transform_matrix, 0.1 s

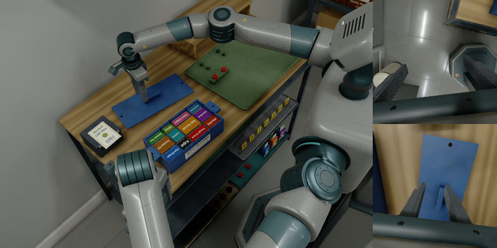R 777 -24 96, -1 0 -100, 89 -45 -1, 44. L 392 450 271, 0 0 -100, 9 -100 0, 128. Base. Camera 116 669 1087, 34 -51 -79, -88 -47 -8
right matrix: 0.452 0.892 -0.012 0.777 0.892 -0.452 0.000 -0.024 -0.006 -0.011 -1.000 0.096; gripper: 0.044
left matrix: 0.996 0.086 -0.001 0.392 0.086 -0.996 0.001 0.450 -0.001 -0.001 -1.000 0.271; gripper: 0.128
base: 0.000 0.000 0.000

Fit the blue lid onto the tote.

right matrix: 0.471 0.882 -0.001 0.780 0.882 -0.471 -0.004 -0.024 -0.004 0.001 -1.000 0.082
left matrix: 0.996 0.085 -0.001 0.391 0.085 -0.996 0.002 0.449 0.000 -0.002 -1.000 0.271
base: 0.000 0.000 0.001
